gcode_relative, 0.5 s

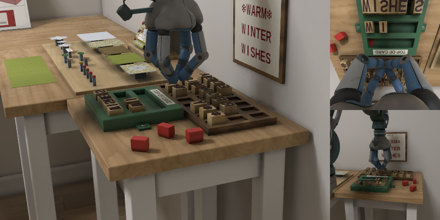R 574 -223 69, 2 0 -100, 76 65 1, 10, tips 0 -16 153, 13 0 151, 0 13 152, -12 0 151. Base. Camera 155 -1108 337, 38 86 -33, 91 -41 -4

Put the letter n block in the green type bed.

G91 G1 X57.5 Y-2.6 Z-2.8 A0.0 B1.3 C-0.3 S28.7
M100 (thumb) 0.0 -9.0 5.0
M100 (index) 14.2 0.0 7.9
M100 (middle) 0.0 13.9 7.0
M100 (ring) -14.3 0.0 7.8
